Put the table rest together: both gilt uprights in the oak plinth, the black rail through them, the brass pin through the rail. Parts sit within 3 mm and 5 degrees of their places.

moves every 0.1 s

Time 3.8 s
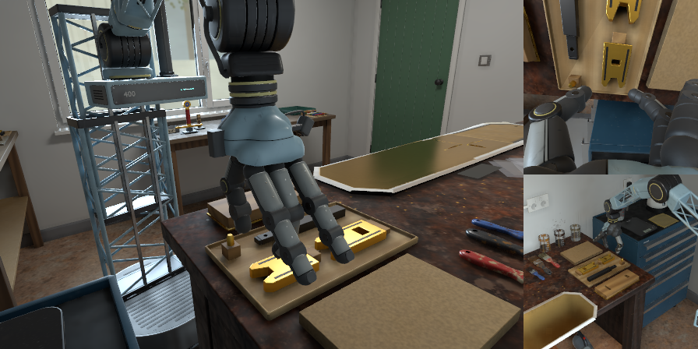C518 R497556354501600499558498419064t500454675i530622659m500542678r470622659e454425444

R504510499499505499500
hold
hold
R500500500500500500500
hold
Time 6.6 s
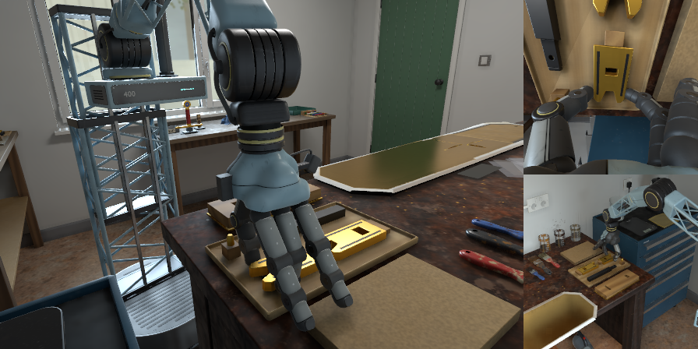C518 R499569353501600498556498417053t500459676i530615665m500535678r470616665e458435441

R500501500
R500497500i500503498r500500499
R500491500
R500484501
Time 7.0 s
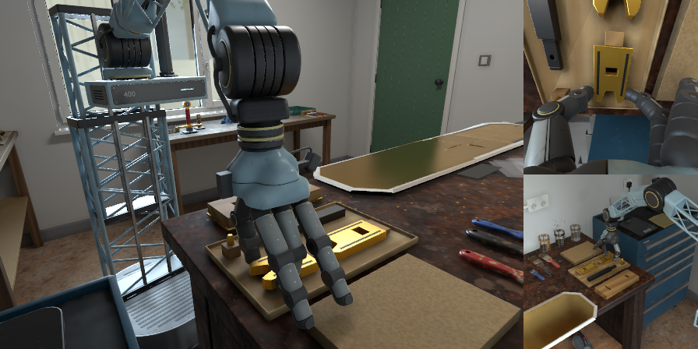C518 R499568353501600498556498417052t500459676i530616664m500535678r470615665e458433442

R501478502m500495499r500494504
R504470503
R507464504
R509463506
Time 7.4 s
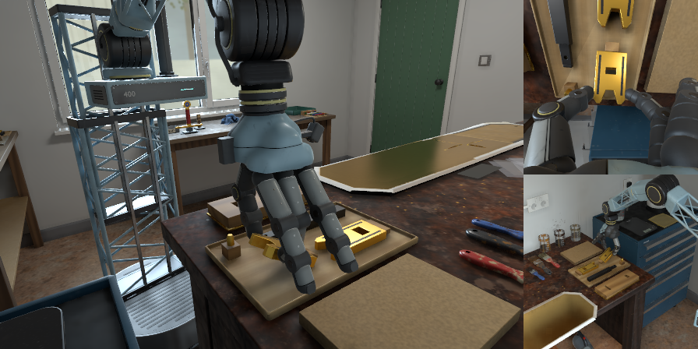C518 R500555354502600498556497417052t500459676i530616664m500535678r470610668e457426445

R510465507
R510470506
R507477505
R504487503
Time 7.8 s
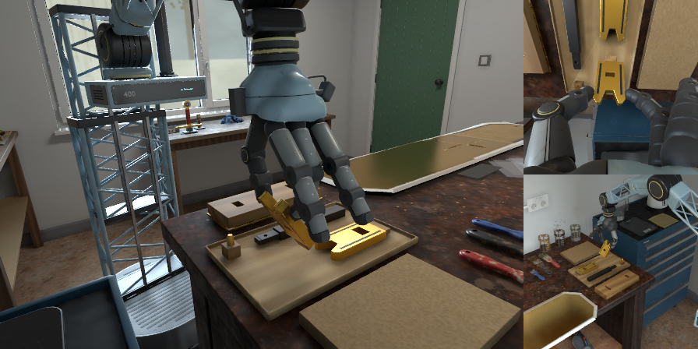C518 R504542357502600498556497417052t500459676i530616664m500535678r470609668e457419450

hold
hold
hold
hold
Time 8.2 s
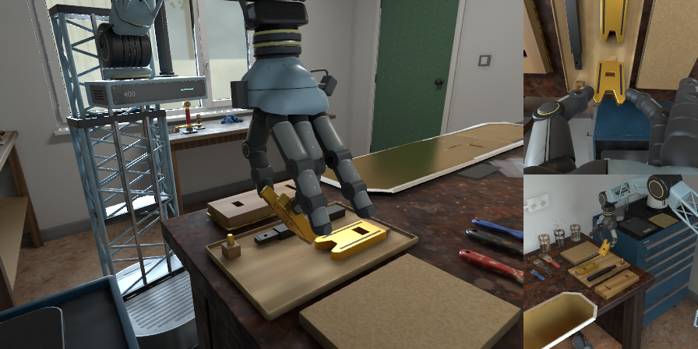C518 R505541357502600498556498417052t500459676i530616664m500535678r470609668e457419450

R495495512498500504500t500505499m500492499r500501500
R490491526495500507500t500513497m500482495r500499500
R487487540493500510500t500520494i500498502m500470490r500496502
R484487546491500513500t500523494i500495503m500466488r500495503
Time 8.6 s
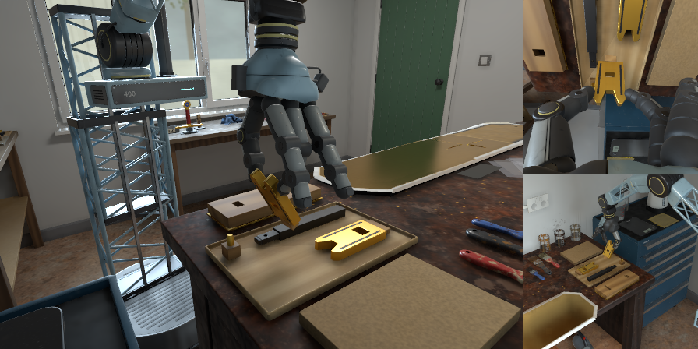C518 R501538367493599492556497417050t500460676i530616664m500534678r470608669e461410460

R482491549491499515500t500523494i500494504m500466488r500492505e514470549
R482494552491499515500i500496503r500492505e506473541
R481498551491500515500r500493504e504478537
R483502551491500516500i500502499e507485535
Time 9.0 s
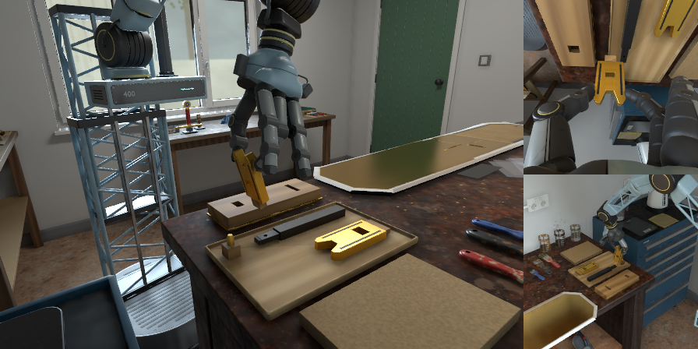C518 R492536390471593478557498418049t500461675i530608670m500534678r470599675e465398479

R485506551491500516500e515493538
R485508548491500514500r500498501
R487508537493500511500
R491506525496500508500
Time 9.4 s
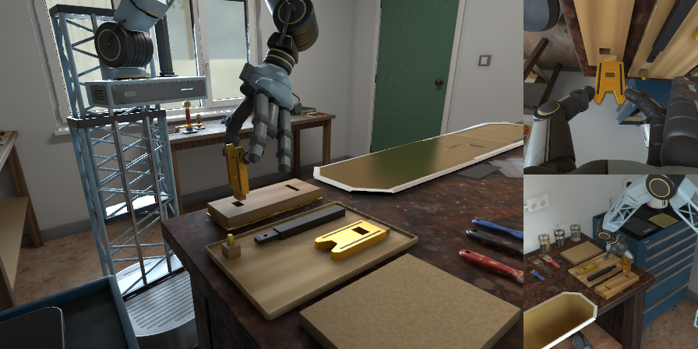C518 R487538407457584468557498418049t500461675i530608670m500534678r470597676e472397495

R495504512498500505500
hold
hold
hold
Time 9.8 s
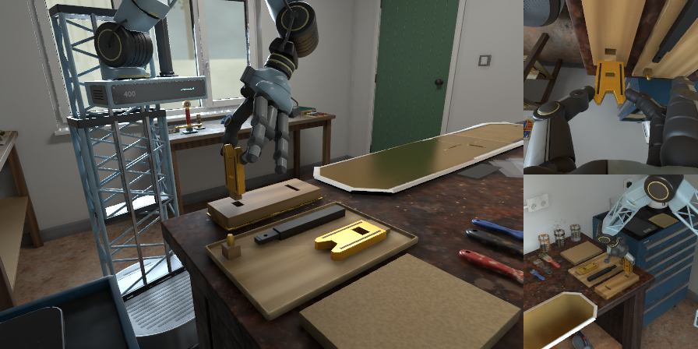C518 R485539410453582466557499418049t500461675i530608670m500534678r470597676e474398498

hold
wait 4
R500501501
R501503501
R501504501
